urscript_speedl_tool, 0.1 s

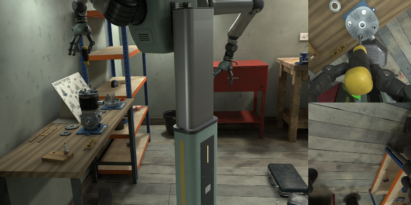R 419 394 1838, -23 96 13, -96 -21 -17, 117, tips 0 -68 145, 23 67 147, 0 67 147, -23 67 147. L -381 129 1564, 0 100 1, 74 -1 67, 24, tips 0 21 144, 23 -78 145, 0 -21 146, -23 -78 145. Base. Camera 596, -1 27 96, 100 5 0

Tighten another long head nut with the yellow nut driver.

speedl(in_tool([0.000, 0.000, 0.000, 0.00, 0.00, 0.00]), a=5) # right
rq_move(17) # right
set_thumb([0.000, 0.000, 0.000]) # right
set_index([0.000, 0.000, 0.000]) # right
set_middle([0.000, 0.000, 0.000]) # right
set_ring([0.000, 0.000, 0.000]) # right
speedl(in_tool([0.004, 0.022, 0.000, 0.00, 0.01, -2.14]), a=5) # left
rq_move(237) # left
set_thumb([0.000, 0.000, 0.000]) # left
set_index([0.000, 0.000, 0.000]) # left
set_middle([0.000, 0.000, 0.000]) # left
set_ring([0.000, 0.000, 0.000]) # left
set_base([0.000, 0.000, 0.00])
